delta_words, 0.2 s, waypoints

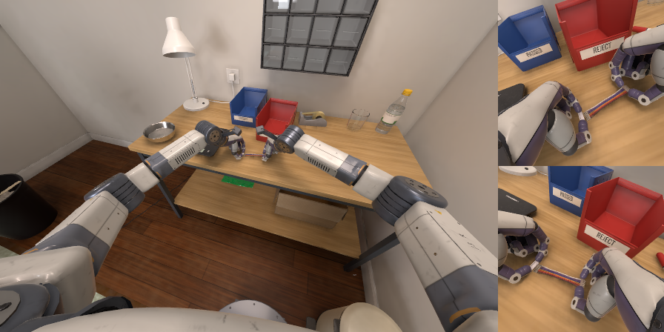R 65 501 553, -37 93 5, 15 1 99, 7, tips 17 31 107, 18 61 109, 6 45 63, -10 43 56, -22 42 51. L -29 510 569, 36 93 -11, -30 0 -95, 8, tips 18 -31 107, 18 -61 108, 6 -45 63, -10 -42 56, -22 -42 52. Head 8 46. Camera 1247, 0 71 70, 100 0 0

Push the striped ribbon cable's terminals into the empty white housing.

R left 1 tipnear 1 cw 1 tipleft 1 close 7t500506497i501492496m500499500r500500500l500500500 L down 2 tipaway 0 close 8t500490495i502511494m500500501r500500500l500500501
